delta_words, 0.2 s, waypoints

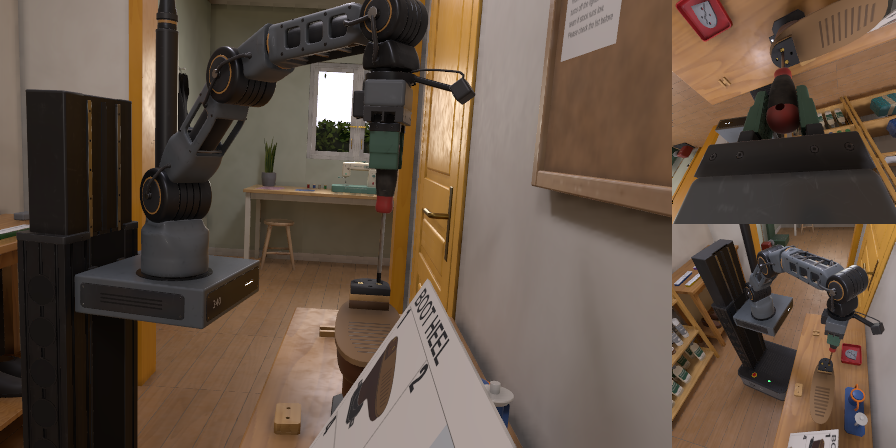R 71 16 762, 1 100 -1, -24 -1 -97, 31. Base. Camera 390, 1 14 99, 100 -5 0

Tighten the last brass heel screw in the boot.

R right 3 away 2 ccw 48 tipleft 1 close 10 B500500500
